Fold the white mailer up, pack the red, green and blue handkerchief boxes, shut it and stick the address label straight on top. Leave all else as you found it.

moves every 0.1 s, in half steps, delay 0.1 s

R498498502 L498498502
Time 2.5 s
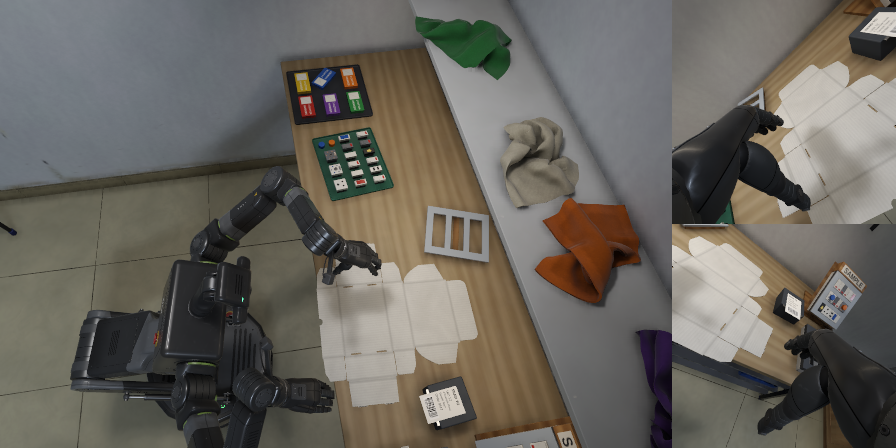C562 R497799291500600500600500505096t515488623i521606624m504606625r487607622l472604602e453796229 L530800374500600500400500495096t515512623i521394624m504394625r487393622l472396602e472786437

R496494502 L496494502
R496486502e506496503 L496486502e504500496
R494476501500500498500e510488503 L494474501500500498500e507496495
R494466501e508480503 L494466501e505486494
R492460501e502470502 L492458501e499476494
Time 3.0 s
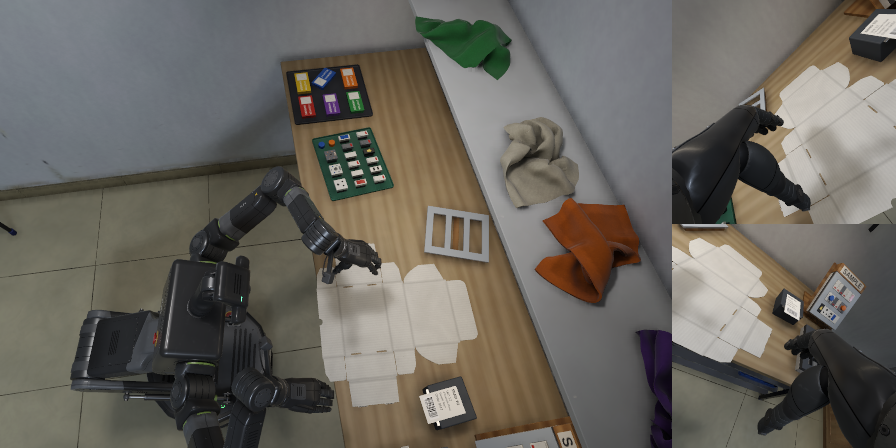C562 R497796291500600500600500505096t515488623i521606624m504606625r487607622l472604602e454794229 L530797374500600500400500495096t515512623i521394624m504394625r487393622l472396602e472784436

R494456501e496460504 L494454501e495468491
R496448504e493454505 L496446502e493462489
R498438504500500498500e495450508 L498440502500500498500e491460485
R498442502e497454508 L498444502e493462487
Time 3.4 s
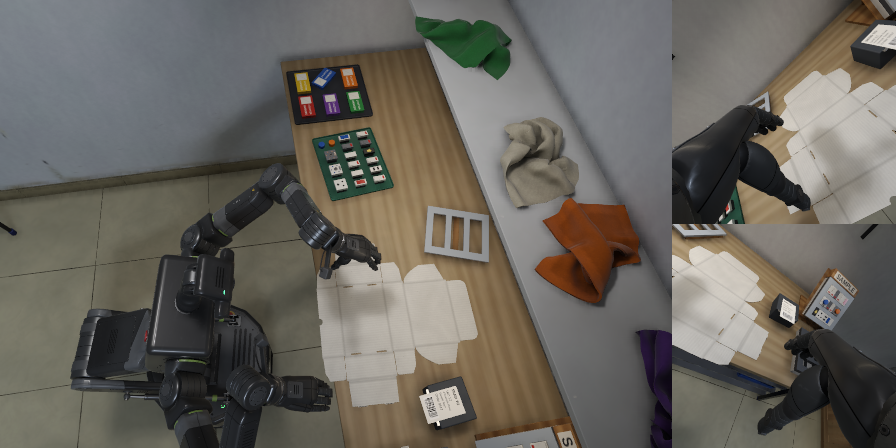C562 R496788291501600500600499504096t515488623i521606624m504606625r487607622l472604602e453787230 L529789374501600500400501496096t515512623i521394624m504394625r487393622l472396602e471778435

R500446502e493454505 L498448502e491460489
R498452502e490452503 L498452502e489458491
R498450502e488450503 L498450502e489458491
R498450502e488450503 L500450502e489456491
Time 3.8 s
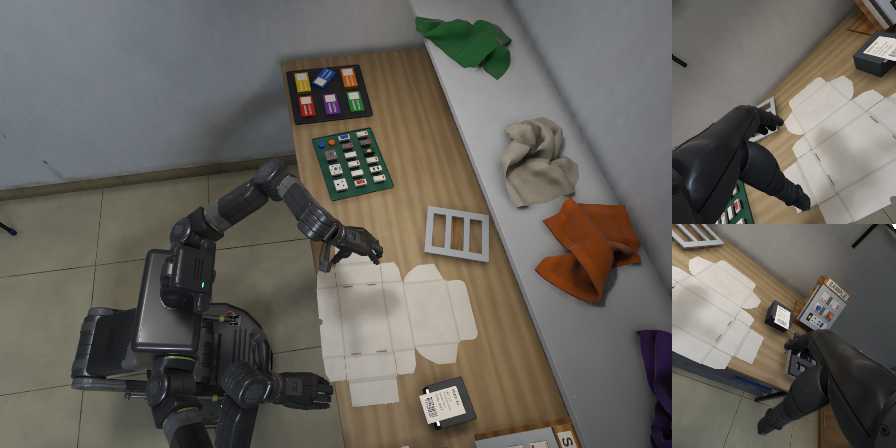C562 R496777291501600501600499505096t515488623i521606624m504606625r487607622l472604602e451778231 L529778374501600500400501496096t515512623i521394624m504394625r487393622l472396602e469770432

R500446502e489448505 L500448502e487454489
R498452502e490452503 L500452502e489456491
R498452502e489452505 L498452502e489456491
R498452502e491452505 L498452502e489458489
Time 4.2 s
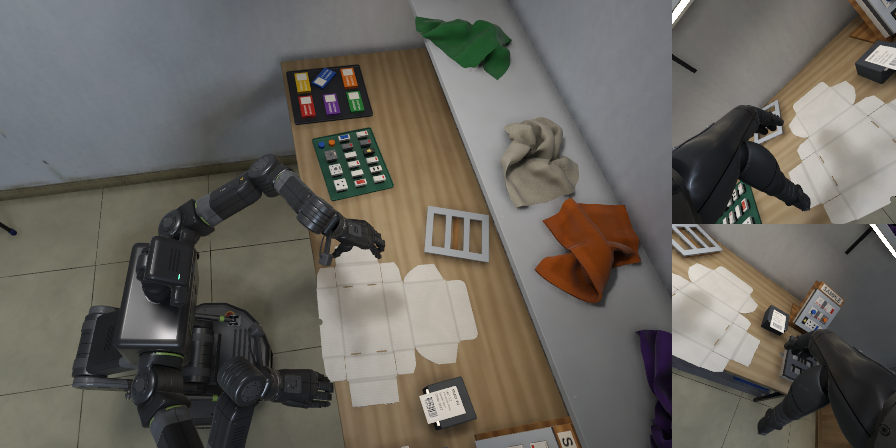C562 R496767291501600501600499505096t515488623i521606624m504606625r487607622l472604602e449768232 L529768374501600500400501496096t515512623i521394624m504394625r487393622l472396602e467761430

R500452504e491452505 L498452502e491460489
R500450504e491452505 L500452502e491458489
R500454502e492452503 L500454504e491458491
R498452502e492452503 L500452502e491456489
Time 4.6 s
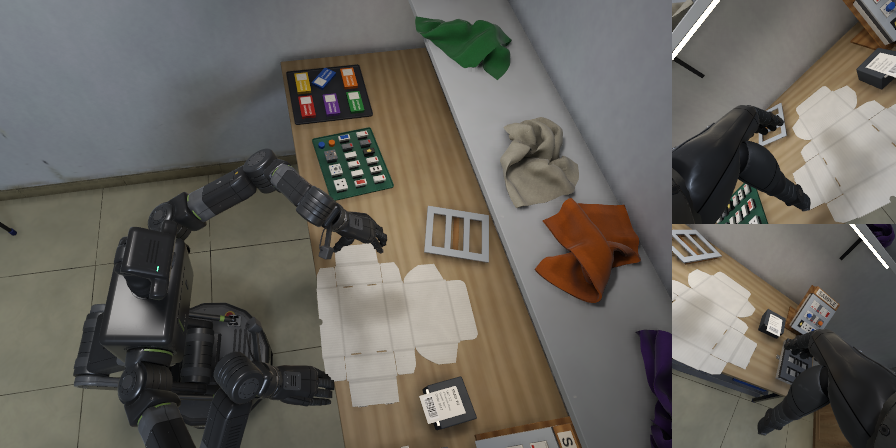C562 R496758291501600501600499504096t515488623i521606624m504606625r487607622l472604602e447758232 L529759374501600500400501496096t515512623i521394624m504394625r487393622l472396602e465752428

R498450502e491450505 L498450502e491456489
R500450502e493452505 L498452502e491458489
R500456502e495456506 L500458504e493462491
R500456502e497458506 L500458502e495462489
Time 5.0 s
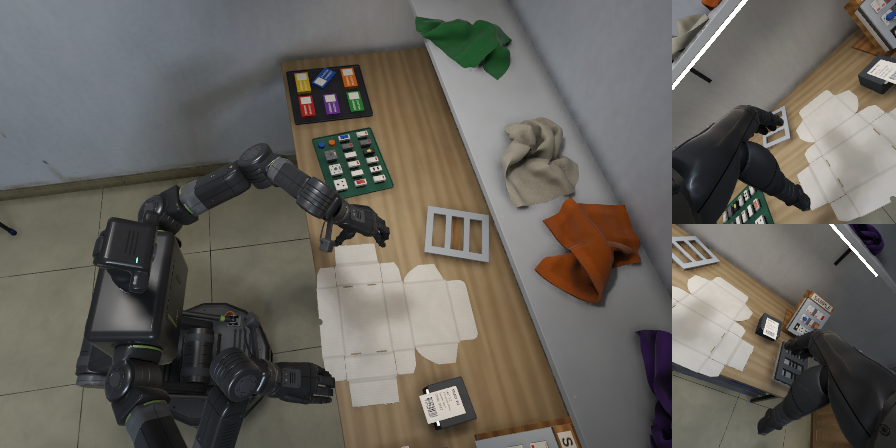C562 R496749291501600501600499504096t515488623i521606624m504606625r487607622l472604602e445749233 L529750374501600500400501496096t515512623i521394624m504394625r487393622l472396602e463744426

R500452502500500500500e497456506 L500454502500500502500e495460487
R498450502e495452506 L498450502e495458489
R498450502e496450504 L498452504e495458489
R498450504e497452506 L500452504e495458491
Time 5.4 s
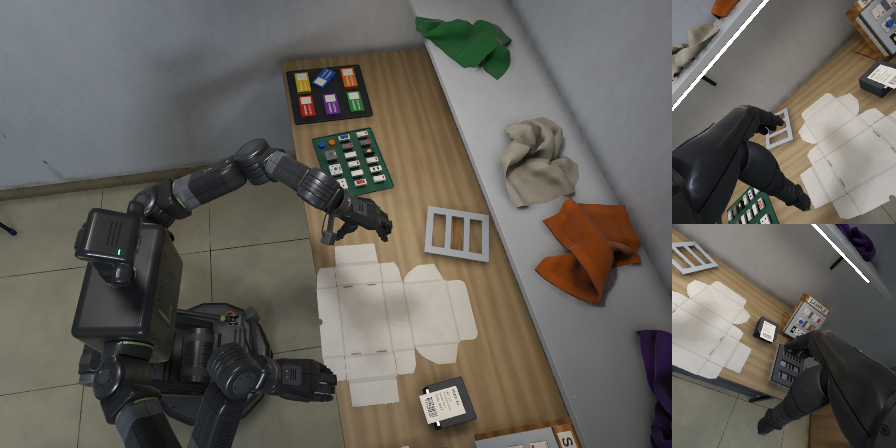C562 R497740291501600500600499504096t515488623i521606624m504606625r487607622l472604602e444740234 L530742374500600500400500496096t515512623i521394624m504394625r487393622l472396602e462736424

R500452504e499454506 L500454502e497460490
R500454502498500502500e500456504 L500454502e497462492
R500454502e500456504 L500454502e499462492
R500454502e500456504 L498452502e499462492
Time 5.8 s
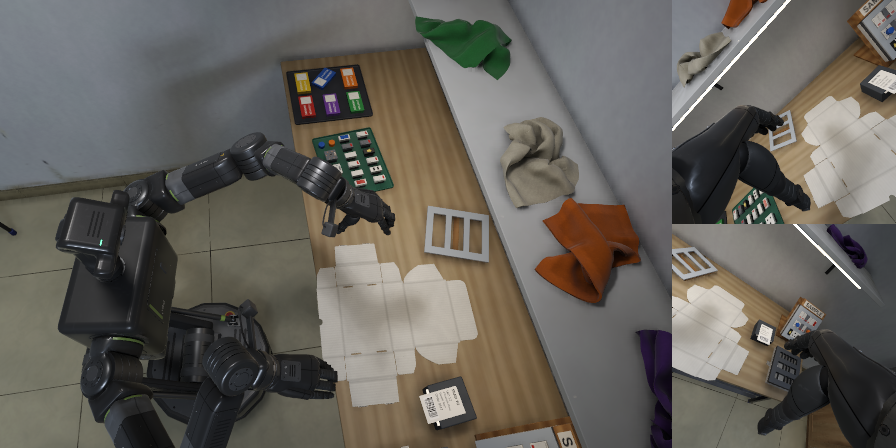C562 R497730291500600500600500504096t515488623i521606624m504606625r487607622l472604602e444729235 L530732374500600500400500496096t515512623i521394624m504394625r487393622l472396602e461726422

R498452504e500458502 L498454502e501464490
R498456502e500462500 L498460502e503468492
R498466502e500466498 L498466504e504474496
R498474502e500476498 L498474504e504482496
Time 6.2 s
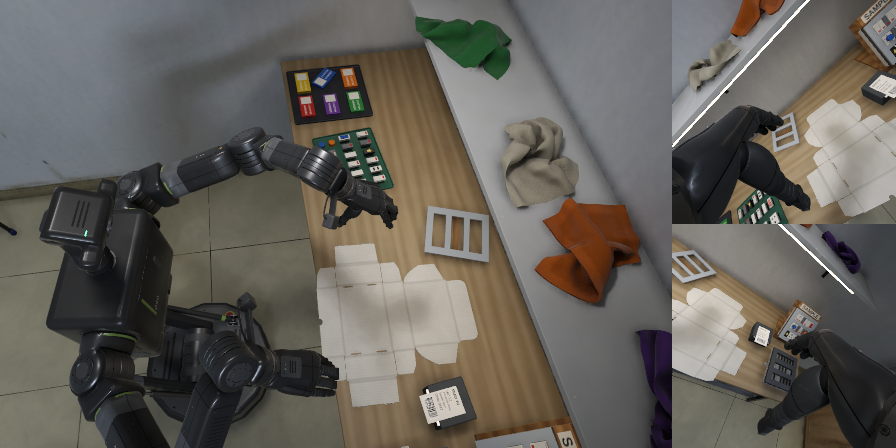C562 R497722291500600500600500504096t515488623i521606624m504606625r487607622l472604602e444721235 L530723374500600500400500496096t515512623i521394624m504394625r487393622l472396602e461719420

R498482504e502486500 L498482504e505494494
R498490504e504498502 L498492502e505502492
hold
hold
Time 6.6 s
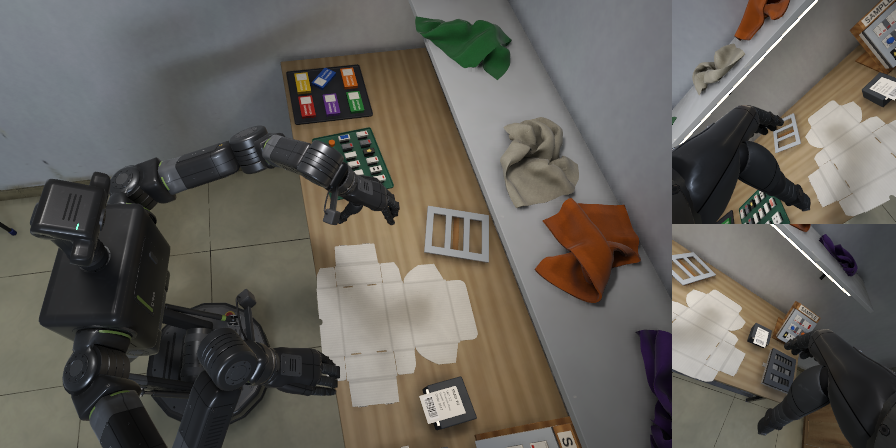C562 R498720291500600500600500504096t515488623i521606624m504606625r487607622l472604602e444719235 L530721374500600500400500496096t515512623i521394624m504394625r487393622l472396602e462719420

hold
B503501505
B511502519
B520505536
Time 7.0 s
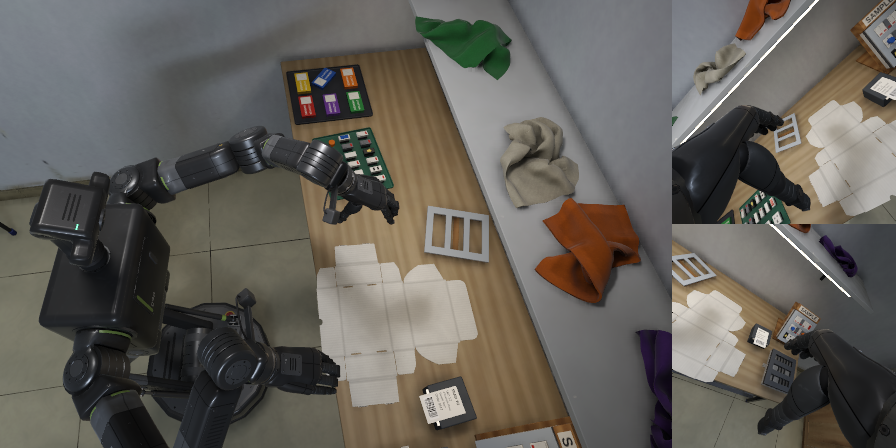C562 R498719292500600500600500505096t515488623i521606624m504606625r487607622l472604602e445720236 L530721375500600501400500495096t515512623i521394624m504394625r487393622l472396602e462719420

L507502509498500502500 B526506547
R511502509500500502500 B525506544
B518504532
R494496497
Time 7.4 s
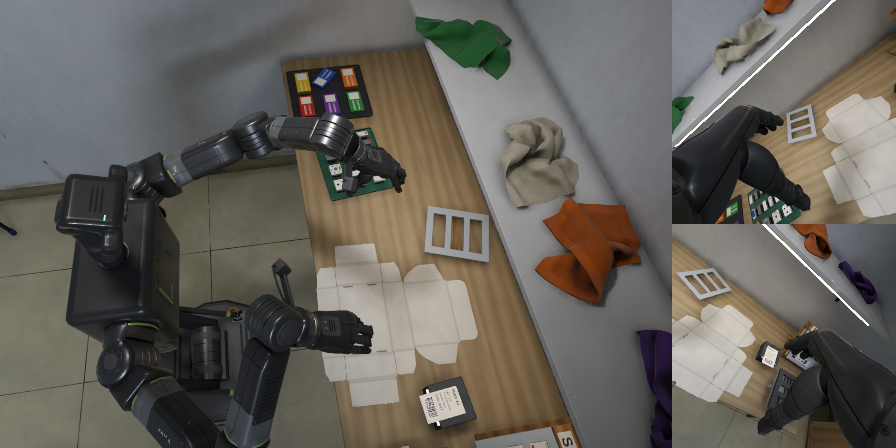C562 R515720310499600500598501517096t515488623i521606624m504606625r487607622l472604602e467719246 L537722397499600500402499483096t515512623i521394624m504394625r487393622l472396602e462719431

hold
hold
hold
hold
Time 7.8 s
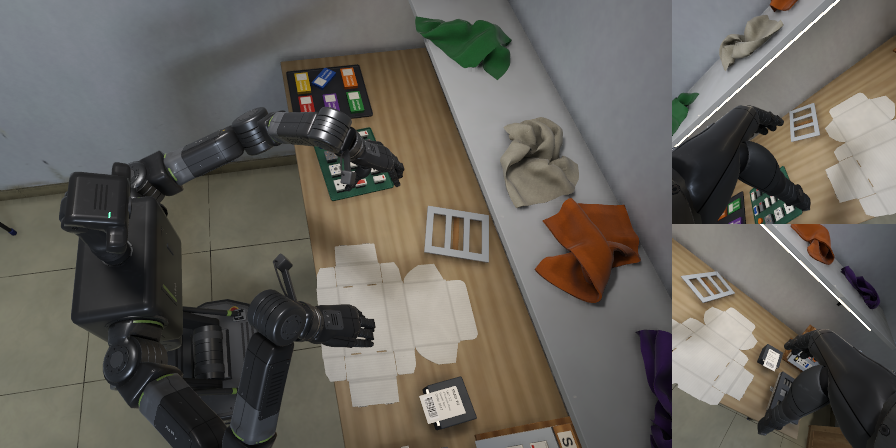C562 R513719310500600500598500518096t515488623i521606624m504606625r487607622l472604602e470719248 L534720397500600500402500482096t515512623i521394624m504394625r487393622l472396602e462719434

hold
hold
hold
hold
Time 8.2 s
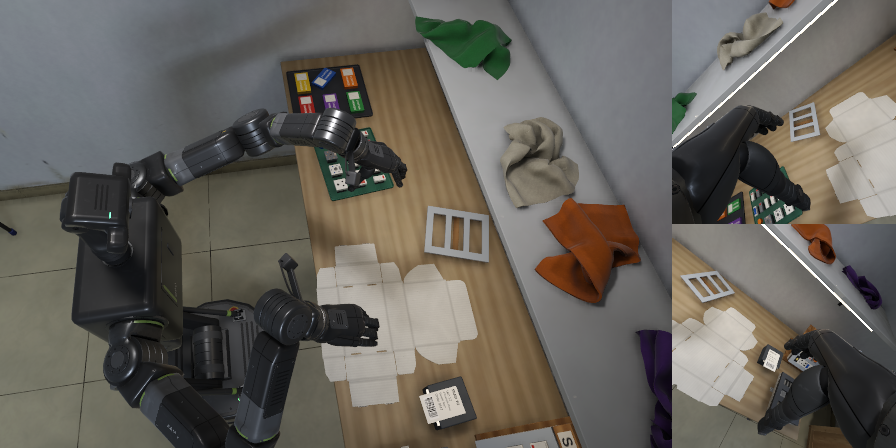C562 R516720311499600500598501518096t515488623i521606624m504606625r487607622l472604602e470720248 L537721398499600500402499482096t515512623i521394624m504394625r487393622l472396602e462719433

hold
hold
Lt502499500i500499499
Lt527482502i501494497m500494499r500498500
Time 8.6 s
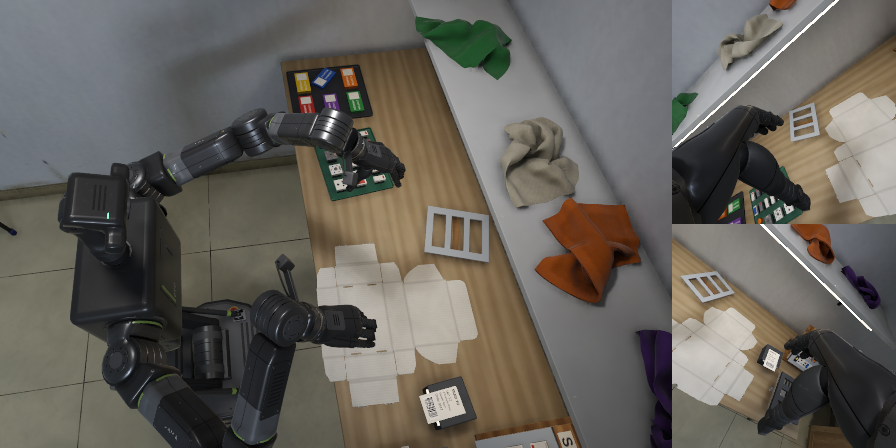C562 R515719310500600500598500518096t515488623i521606624m504606625r487607622l472604602e470720248 L536721398500600500402500482096t515512623i521394624m504394625r487393622l472396602e462719433

L500500504t554452492i503477488m500480496r499489496l498497498
Lt556424473i504470481m500466488r497476488l495493495
Lt525412455i504473480m500467484r496472483l491486489
Lt489428459m500479486l490484486
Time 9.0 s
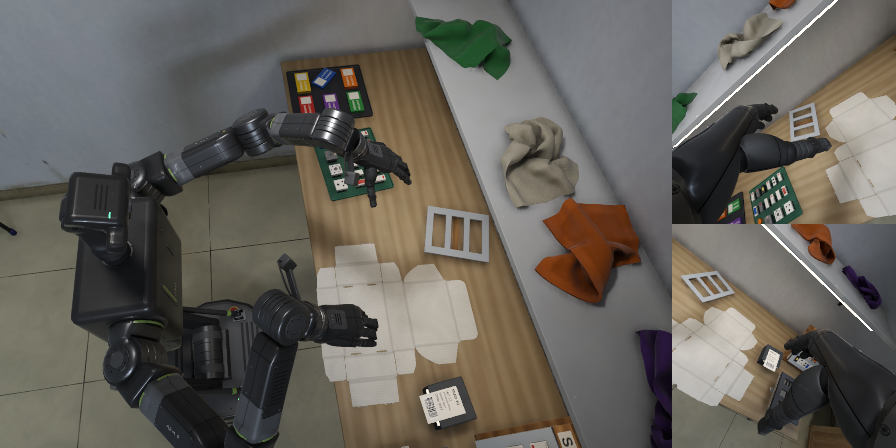C562 R516720311500600500598500518096t515488623i521606624m504606625r487607622l472604602e470720248 L536721398500600500402500482071t577454609i524369610m504366618r486375614l469393601e462719433

Lm500490491r498488490l493489489
Lt487485491m501492492r499492492
Lt491495499i500499499r499494494l499499499
Rt502501500i500501499 Lt495497499l499497497
